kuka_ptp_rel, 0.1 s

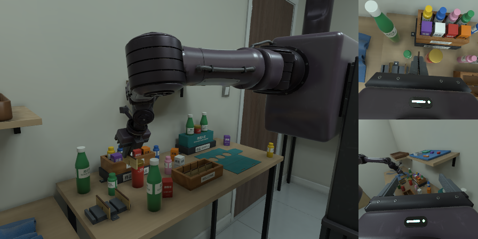R joints -17 52 54 119 -69 44 -114, 415 -300 444, 48 87 -7, 87 -49 -9, 110. L joints 94 84 -108 115 -47 -21 -66, 514 368 162, 54 0 -84, 0 -100 0, 3. Torso joints 822. Base. Camera -181 748 458, 72 -66 -20, -67 -74 3

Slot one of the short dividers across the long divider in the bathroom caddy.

L: PTP_REL {A1 -0.58, A2 -2.96, A3 0.84, A4 1.58, A5 -1.61, A6 -2.20, A7 4.31}
L: GRIP(0.0)
